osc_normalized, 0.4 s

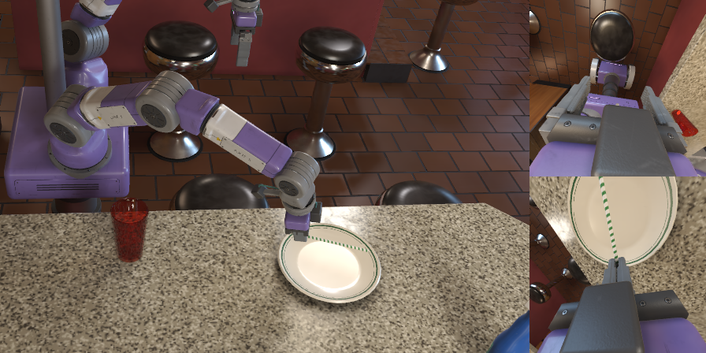R 516 -493 107, 24 19 -95, -29 -92 -26, 5. L 430 -1 273, 0 0 -100, 0 -100 0, 94. Camera 126 -1437 1129, 22 73 -65, 98 -17 14

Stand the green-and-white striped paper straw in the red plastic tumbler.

[-0.151, 0.039, 0.221, 0.300, 0.059, -0.335, 0.85, 0.000, 0.000, 0.000, 0.000, 0.000, 0.000, -1.00]
